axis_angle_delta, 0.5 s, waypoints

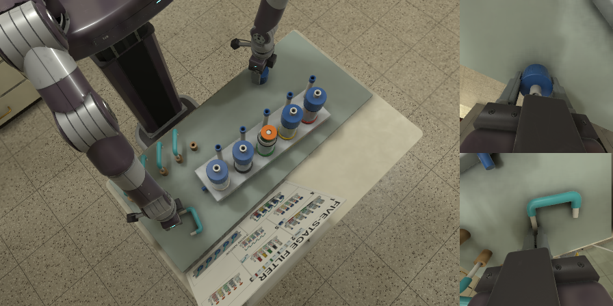R 473 -261 865, 1 0 -100, 96 -28 1, 8. L 299 275 882, 0 0 -100, 35 -94 0, 59. Base. Camera 716 -197 1854, -27 19 -95, 67 74 -4

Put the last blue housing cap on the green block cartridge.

right position: 0.0 0.0 0.0; gripper: 0.0
left position: 3.7 -3.1 7.8; rotation: 0.04 -0.05 -1.00 5.3; gripper: 4.9
base: 0.0 0.0 0.0
